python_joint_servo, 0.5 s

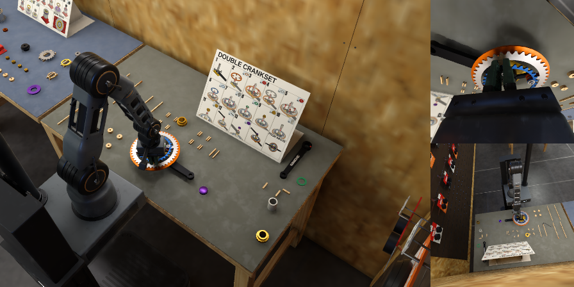R joints 4 18 145 -1 16 141, 323 -19 74, 1 -1 -100, -58 81 -1, 8. Torso joints 584. Base. Camera -278 -723 1273, 51 36 -78, 58 -82 0
arm.servo_j([0.068, 0.316, 2.533, -0.016, 0.287, 2.465])
arm.gripper.move(0.008)
torso.move(0.584)
base.move(0.000, 0.000, 0.000)

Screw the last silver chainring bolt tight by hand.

arm.servo_j([0.046, 0.312, 2.541, -0.012, 0.281, 2.953])
arm.gripper.move(0.000)
